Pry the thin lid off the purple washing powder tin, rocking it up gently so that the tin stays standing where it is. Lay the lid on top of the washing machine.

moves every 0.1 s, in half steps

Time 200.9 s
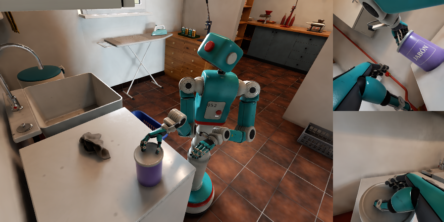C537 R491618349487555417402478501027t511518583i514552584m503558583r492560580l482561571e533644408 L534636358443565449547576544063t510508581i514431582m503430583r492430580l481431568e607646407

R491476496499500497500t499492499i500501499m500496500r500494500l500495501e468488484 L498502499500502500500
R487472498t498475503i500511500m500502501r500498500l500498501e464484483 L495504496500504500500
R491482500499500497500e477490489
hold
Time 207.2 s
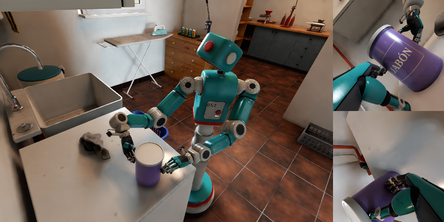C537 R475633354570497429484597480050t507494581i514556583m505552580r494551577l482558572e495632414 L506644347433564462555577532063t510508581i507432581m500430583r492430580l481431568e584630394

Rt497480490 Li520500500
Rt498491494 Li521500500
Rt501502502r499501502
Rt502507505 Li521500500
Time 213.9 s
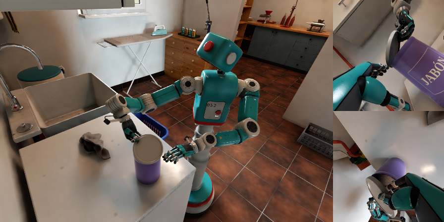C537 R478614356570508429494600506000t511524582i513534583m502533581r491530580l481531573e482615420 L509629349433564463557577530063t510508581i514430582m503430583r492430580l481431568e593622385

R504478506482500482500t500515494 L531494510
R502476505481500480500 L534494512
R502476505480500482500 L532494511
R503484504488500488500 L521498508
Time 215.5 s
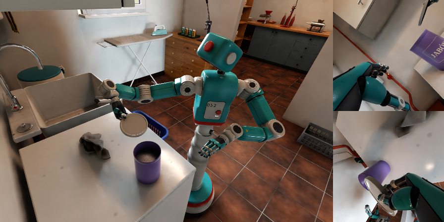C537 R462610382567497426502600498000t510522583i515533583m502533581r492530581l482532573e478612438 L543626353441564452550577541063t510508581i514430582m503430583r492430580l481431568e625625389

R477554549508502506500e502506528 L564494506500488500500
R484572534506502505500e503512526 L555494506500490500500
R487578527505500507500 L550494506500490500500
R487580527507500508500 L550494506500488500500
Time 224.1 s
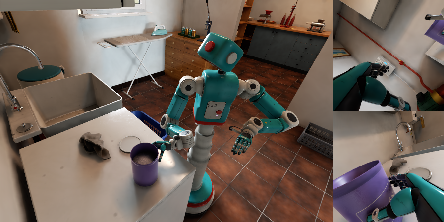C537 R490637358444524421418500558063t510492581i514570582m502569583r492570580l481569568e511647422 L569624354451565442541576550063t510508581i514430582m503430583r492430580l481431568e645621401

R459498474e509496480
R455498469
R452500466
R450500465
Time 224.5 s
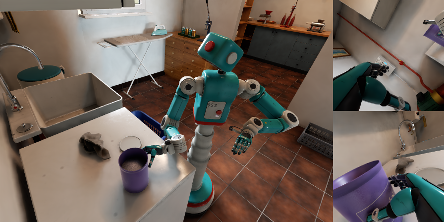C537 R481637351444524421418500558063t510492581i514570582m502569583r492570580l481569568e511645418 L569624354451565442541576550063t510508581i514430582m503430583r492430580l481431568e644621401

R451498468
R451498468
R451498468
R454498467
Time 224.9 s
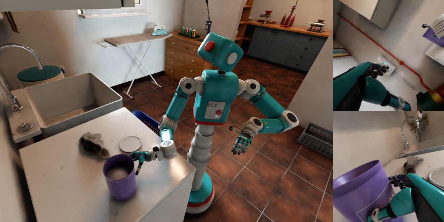C537 R470637344444524421419500558063t510492581i514570582m502569583r492570580l481569568e508640412 L569624354451565442541576550063t510508581i514430582m503430583r492430580l481431568e645621401

R456498468502500501500
R457498470
R463498476500500500500
R473498483
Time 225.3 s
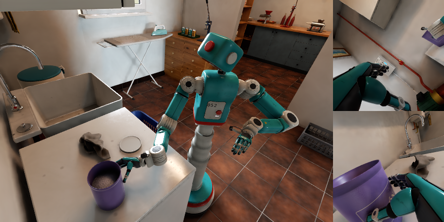C537 R460637337444524421419500558063t510492581i514570582m502569583r492570580l481569568e507634404 L569624354451565442541576550063t510508581i514430582m503430583r492430580l481431568e645621401

R484498492
hold
R514496518
R533492538
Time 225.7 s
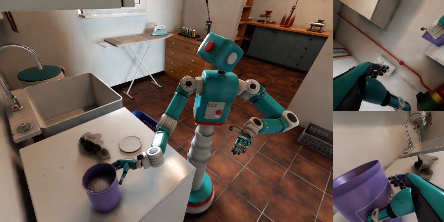C537 R459637336444524421419500558063t510492581i514570582m502569583r492570580l481569568e506633404 L569624354451565442541576550063t510508581i514430582m503430583r492430580l481431568e645621401

R548484556
R558476565e498536550
R563472568e499528548
R558472563
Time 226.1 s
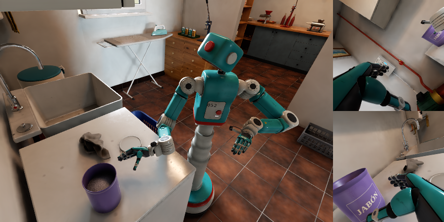C537 R471633349444524421418500558063t510492581i514570582m502569583r492570580l481569568e506641415 L569624354451565442541576550063t510508581i514430582m503430583r492430580l481431568e645621401

R536482541
R515494516
R503498504
hold
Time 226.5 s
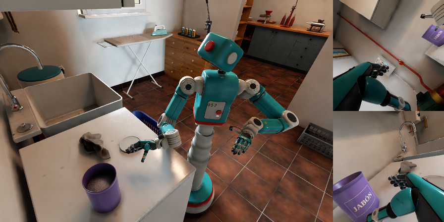C537 R475631354444524421419500558063t510492581i514570582m502569583r492570580l481569568e507643418 L569624354451565442541576550063t510508581i514430582m503430583r492430580l481431568e644621401

hold
hold
hold
hold
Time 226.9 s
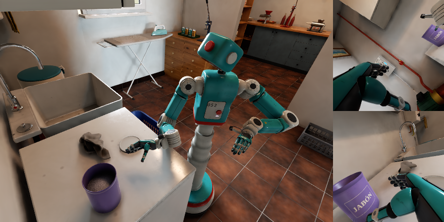C537 R475631354444524421419500558063t510492581i514570582m502569583r492570580l481569568e507643418 L569624354451565442541576550063t510508581i514430582m503430583r492430580l481431568e644621401

hold
hold
hold
hold
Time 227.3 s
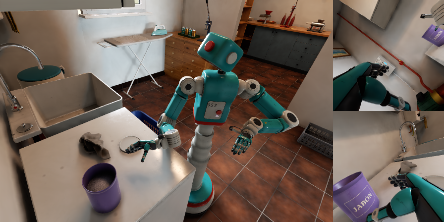C537 R475631354444524421419500558063t510492581i514570582m502569583r492570580l481569568e507643418 L569624354451565442541576550063t510508581i514430582m503430583r492430580l481431568e644621401

done
